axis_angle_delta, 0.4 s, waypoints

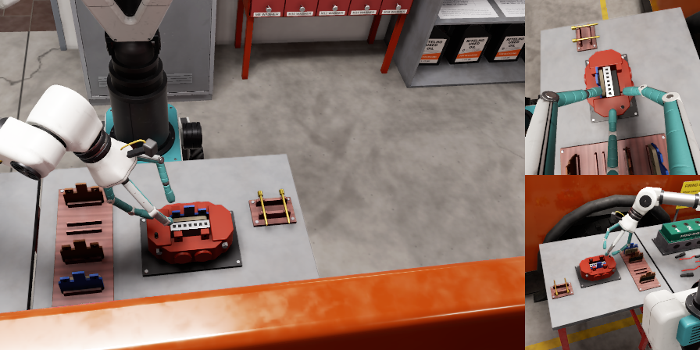R 587 43 131, 2 49 -87, 79 -55 -29, 41, tips 0 -27 199, 23 14 199, -23 14 199. Camera 1238 41 1027, -62 18 -77, 16 98 10

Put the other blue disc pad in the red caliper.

position: 3.1 -5.6 0.0; rotation: 0.02 0.50 -0.87 54.3; gripper: 4.1; thumb: 0.0 0.0 0.0; index: 0.0 0.0 0.0; middle: 0.0 0.0 0.0
